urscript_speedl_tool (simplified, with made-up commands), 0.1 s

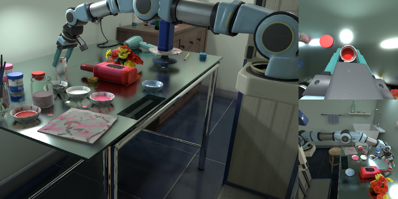R -374 352 1253, -41 86 30, 58 -1 82, 46. Camera 399, 2 37 93, 100 -5 0

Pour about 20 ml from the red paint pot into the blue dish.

speedl(in_tool([0.040, 0.007, -0.094, 0.00, 0.00, 0.00]), a=5)
rq_move(115)
